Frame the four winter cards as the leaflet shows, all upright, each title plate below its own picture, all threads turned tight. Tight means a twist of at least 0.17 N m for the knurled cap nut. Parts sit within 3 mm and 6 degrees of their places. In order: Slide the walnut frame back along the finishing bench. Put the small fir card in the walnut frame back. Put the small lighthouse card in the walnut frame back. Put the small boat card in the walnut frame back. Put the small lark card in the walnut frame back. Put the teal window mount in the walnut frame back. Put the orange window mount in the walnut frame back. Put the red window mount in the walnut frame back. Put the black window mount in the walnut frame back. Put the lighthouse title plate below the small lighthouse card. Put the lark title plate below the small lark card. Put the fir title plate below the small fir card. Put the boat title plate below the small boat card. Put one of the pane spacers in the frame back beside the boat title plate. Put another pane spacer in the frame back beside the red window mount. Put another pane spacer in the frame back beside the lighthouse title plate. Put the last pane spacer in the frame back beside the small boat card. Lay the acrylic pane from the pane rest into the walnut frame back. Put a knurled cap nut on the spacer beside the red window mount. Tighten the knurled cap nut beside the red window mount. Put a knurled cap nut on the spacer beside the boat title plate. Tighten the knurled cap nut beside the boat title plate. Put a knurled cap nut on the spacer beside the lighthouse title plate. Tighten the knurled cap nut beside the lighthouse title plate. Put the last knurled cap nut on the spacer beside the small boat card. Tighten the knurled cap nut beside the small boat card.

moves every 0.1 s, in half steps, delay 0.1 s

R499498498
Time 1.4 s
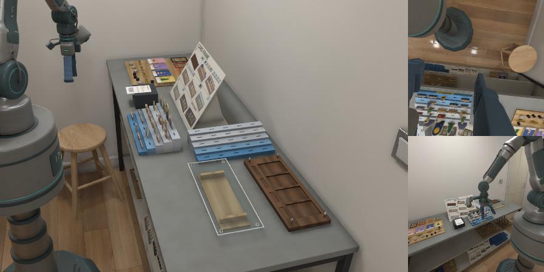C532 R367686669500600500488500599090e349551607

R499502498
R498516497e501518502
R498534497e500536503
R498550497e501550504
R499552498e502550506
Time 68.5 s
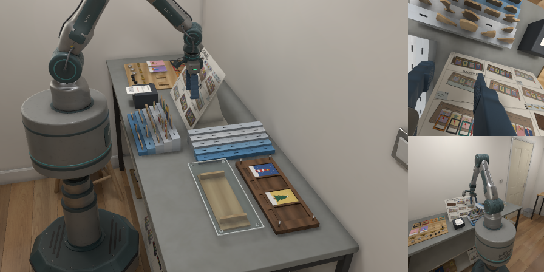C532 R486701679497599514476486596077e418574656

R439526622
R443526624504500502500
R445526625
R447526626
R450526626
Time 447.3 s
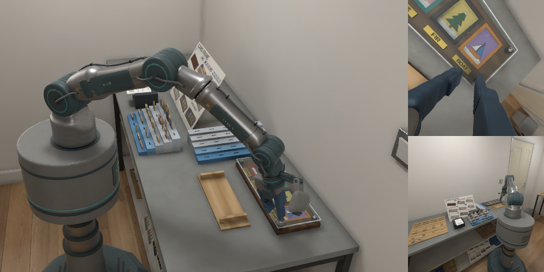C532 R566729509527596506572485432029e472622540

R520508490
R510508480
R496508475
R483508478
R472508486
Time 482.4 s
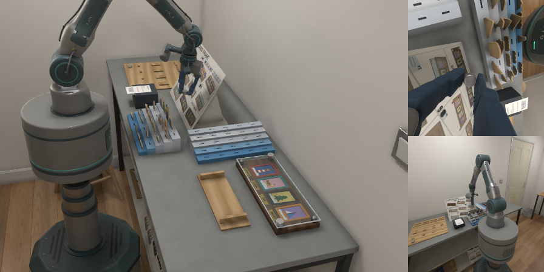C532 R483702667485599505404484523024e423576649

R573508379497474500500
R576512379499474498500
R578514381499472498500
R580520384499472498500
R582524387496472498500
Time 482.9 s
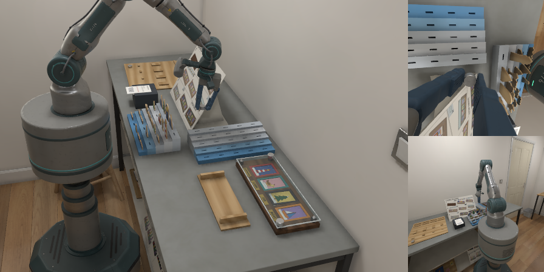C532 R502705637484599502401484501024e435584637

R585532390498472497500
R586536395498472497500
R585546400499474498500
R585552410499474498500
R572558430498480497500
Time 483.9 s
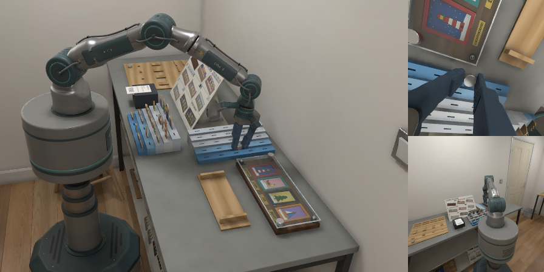C532 R535726598485599496407485467024e461619619

hold
R498500501
hold
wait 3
R496498505
hold
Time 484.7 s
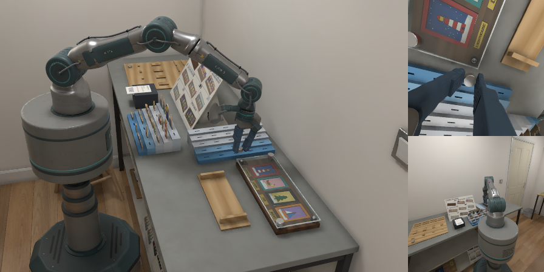C532 R536728598486599495407485468024e462621618

hold
hold
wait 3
R502500486
R505502471
R507506460
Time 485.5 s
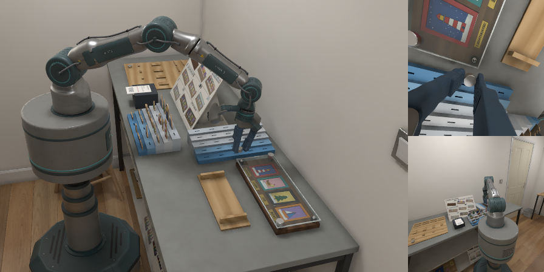C532 R537728597486599495407485467024e462623617

R507506460
R502510473
R502512489
R499512498
R498510501
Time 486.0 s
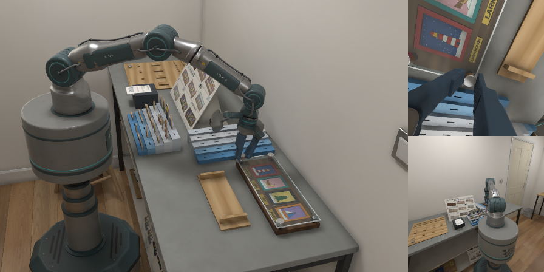C532 R538731590486599496407485467024e463627614

hold
R497500502
hold
hold
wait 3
R500498503
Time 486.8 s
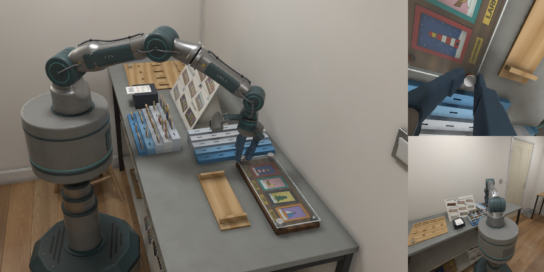C532 R538733590486599495407485467024e464628614

R500494503
hold
R499494506
R496494505
hold
R494496502
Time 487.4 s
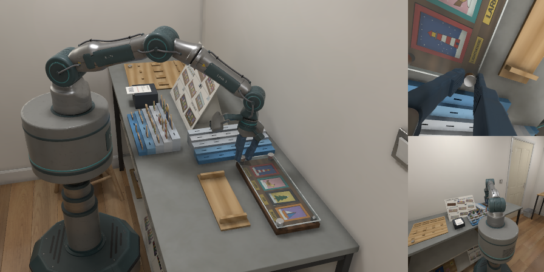C532 R538733590486599495407485468024e464628614

R494496499
R496496498
R498496497
R499496498
R500496500
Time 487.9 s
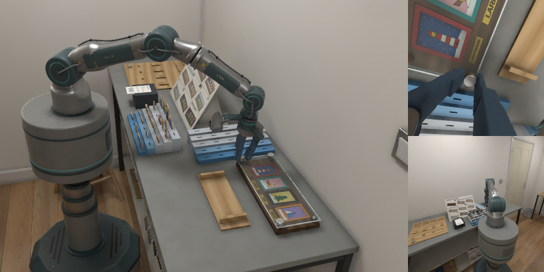C532 R538732590486599496407485467024e463628614

R500498503
hold
R497500502
R497498502
hold
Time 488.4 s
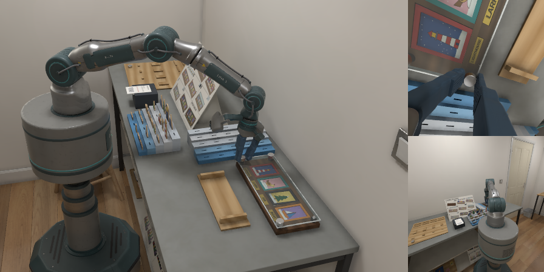C532 R538733590486599495407485467024e464628614

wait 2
R497500502
R497502502500508500500
R495502506500548500500
R496500511500584500500
R496500511500572500500
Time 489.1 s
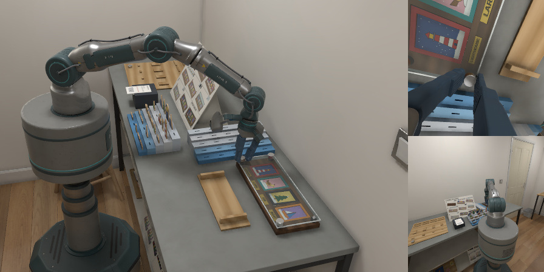C532 R538733590486599497403485479024e464629614

hold
R497500502
hold
hold
R497500502500500500510
R497500502498500501505
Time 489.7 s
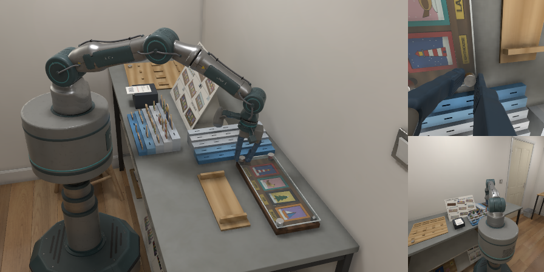C532 R538733591485599502402485510024e464630612

hold
hold
hold
hold
R497492502
R495480504
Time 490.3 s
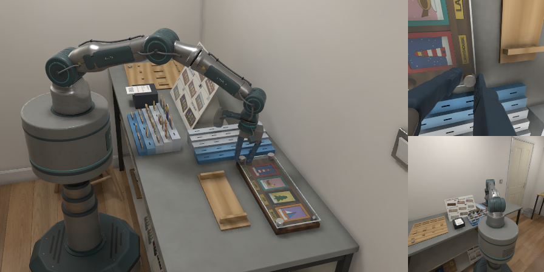C532 R538733591485599501402485510029e464630613

R495472504499500498500
R499470498494500499500
R502478493486498501500
R506488488477496503500
R506494488472496503500
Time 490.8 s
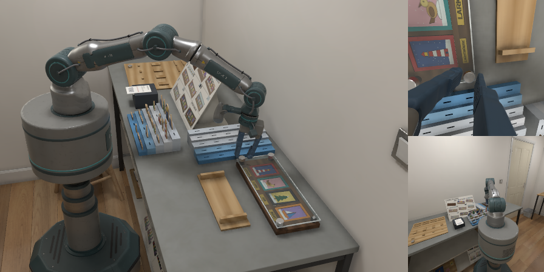C532 R539728590485599493402485510029e463627615

R504494489475496504500
R502498493481498502500
R501504494
R499508498
R499508498
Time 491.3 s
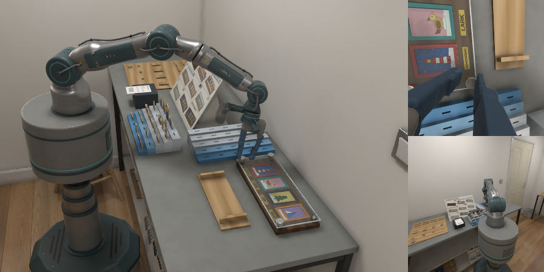C532 R540729588483596480402485510029e465628619

R498506501
hold
hold
R502506509
R507506515
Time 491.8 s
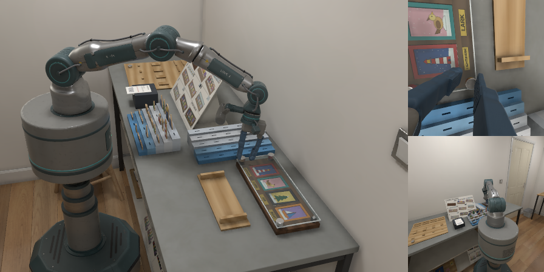C532 R540729588483596480402485510029e465630618

R515506516
R520506510
R518506497
R512506486499500498500
R500506477
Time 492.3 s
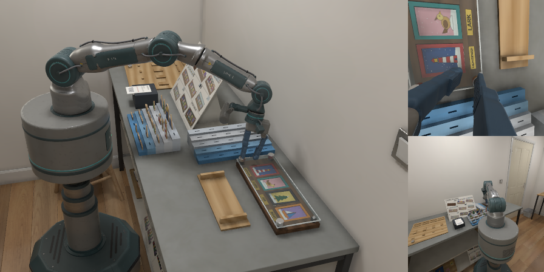C532 R544729589483596480402485510029e467634619

R486506475
R474506482
R465506497
R468506514
R477506525
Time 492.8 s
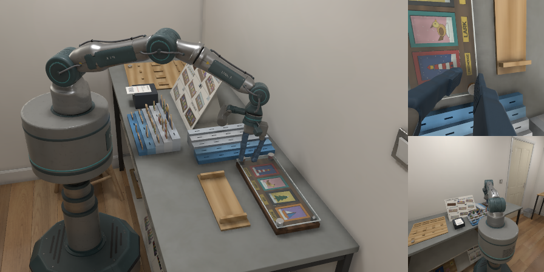C532 R541729585484596479402486510029e465631617

R493506530
R506506531
R517508519
R522508506
R520508493
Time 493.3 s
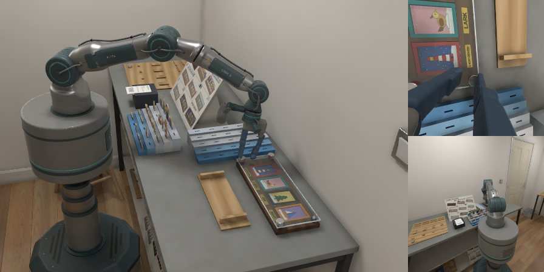C532 R542729590484596479402485510029e466630620

R514506482
R499506476
R486506475
R473506485
R466506498
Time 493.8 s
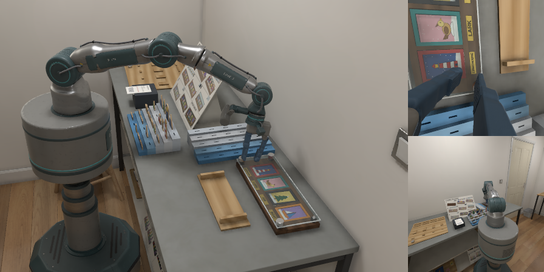C532 R544729585484596479402486510029e467635618

R468506514
R475506524
R490506530
R505506529
R517508519
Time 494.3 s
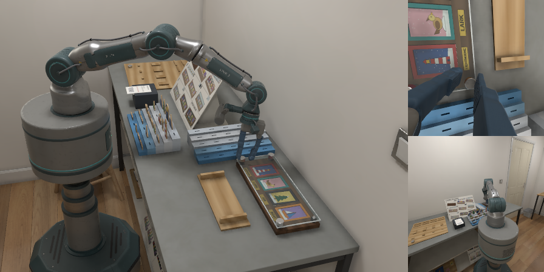C532 R540729588484596479402486510029e465628619

R523508507
R521508491
R514506482
R497506477
R485506477
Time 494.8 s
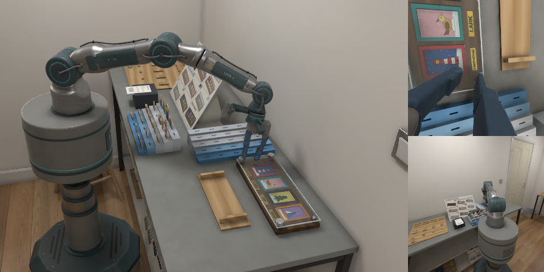C532 R545730588483596479402485510029e467636619

R472506483
R466506495
R470506513
R477506525
R490506530
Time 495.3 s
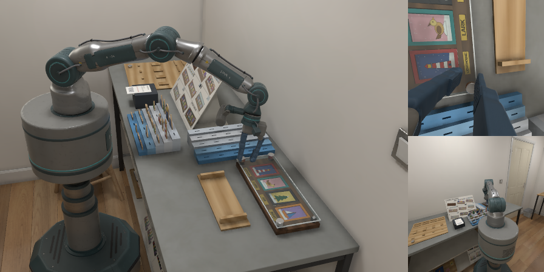C532 R540729586484596479402486510029e465630617

R505506529
R517508519
R523508507
R520508493
R512508483
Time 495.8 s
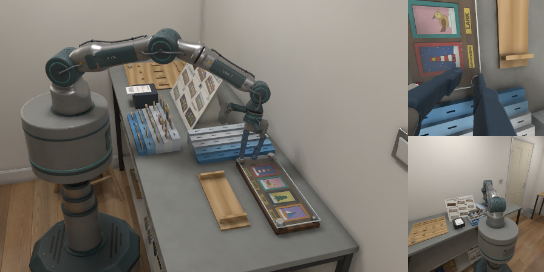C532 R543730590483596479402485510029e466632620

R499506476
R486506475
R474506482
R465506497
R470506513
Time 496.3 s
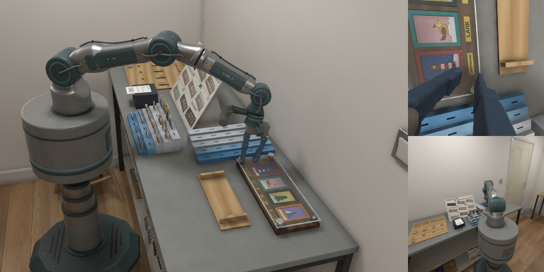C532 R543730585484597479402486510029e466633617

R477506525
R493506530
R505508529
R517508519
R523508507
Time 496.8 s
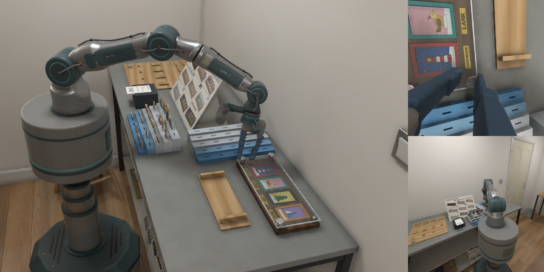C532 R541730589484596479402486510029e465629619

R520508493
R512508483
R497506477
R486506475
R474506482
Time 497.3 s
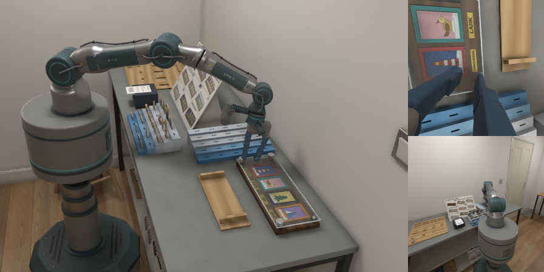C532 R545730587484596479402486510029e467636618

R466506495
R468506514
R477506525
R491506532
R506506528
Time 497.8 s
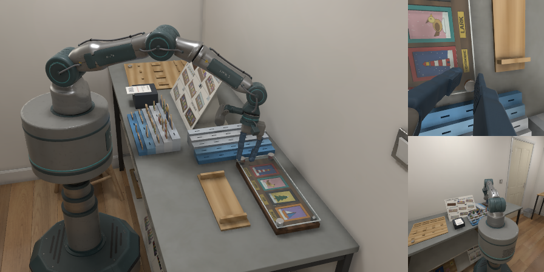C532 R539730587484596479402486510029e465629618

R517508519
R522508506
R520508493
R514506482
R499506476
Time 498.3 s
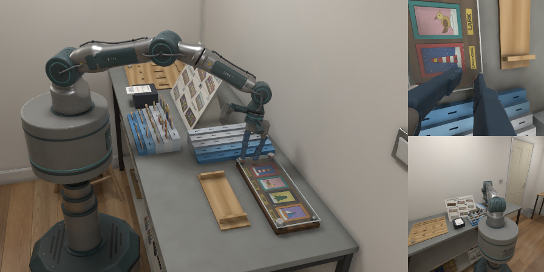C532 R544730589483596479402485510029e467634619

R486506475
R473506485
R466506498
R468506514
R475506524
